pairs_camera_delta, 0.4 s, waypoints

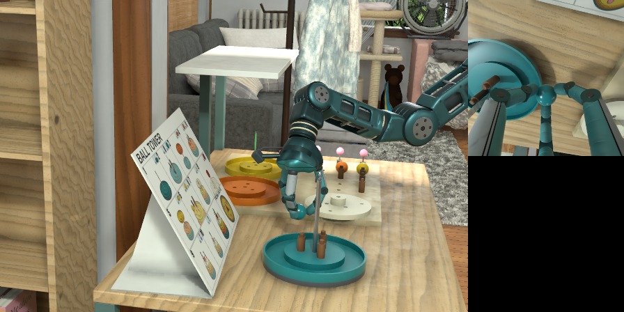R 141 115 1483, 0 97 26, 44 -23 87, 31, tips 0 -23 153, 21 12 152, -20 12 152. Base. Camera 585, 3 -96 -27

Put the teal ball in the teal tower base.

position x=-3 y=+25 z=-32 rotation rx=+0.8 ry=-4.0 rz=+0.6 grip=-15 thumb thumb_x=+0 thumb_y=+9 thumb_z=-4 index index_x=-11 index_y=-7 index_z=-5 middle middle_x=+11 middle_y=-7 middle_z=-5 | base forward=+0 left=+0 turn_left=+0.0
